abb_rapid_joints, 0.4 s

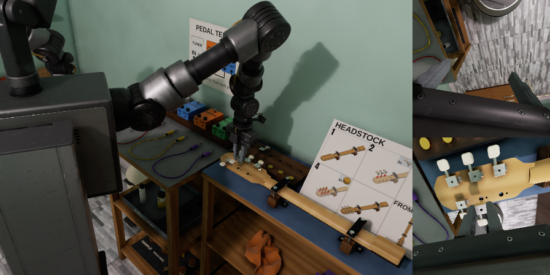R joints 10 125 -68 126 -28 3 -13, 164 -608 119, 0 0 -100, -90 -44 0, 20. L joints 129 -14 -128 98 -37 32 -156, 454 -51 211, 0 0 -100, 0 100 0, 110. Torso joints 777. Base. Camera -745 -138 829, 79 -30 -53, -33 -94 3
T_ROB_R: MoveAbsJ [9.9,125.4,-67.5,126.3,-27.9,3.4,-13.2], vmax, fine, tool0;
T_ROB_R: g_MoveTo 19.7;
T_ROB_L: MoveAbsJ [129.4,-14.2,-128.1,98.0,-37.0,31.8,-155.7], vmax, fine, tool0;
T_ROB_L: g_MoveTo 110.0;
Set_torso [777.0];
Set_base [0.0,0.0,0.0];

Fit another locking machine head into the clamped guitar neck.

T_ROB_R: MoveAbsJ [9.5,123.1,-68.1,125.4,-27.6,1.8,-13.5], vmax, fine, tool0;
T_ROB_R: g_MoveTo 0.0;
T_ROB_L: MoveAbsJ [129.4,-14.3,-128.1,97.9,-37.0,31.8,-155.7], vmax, fine, tool0;
Set_base [0.2,0.0,0.0];
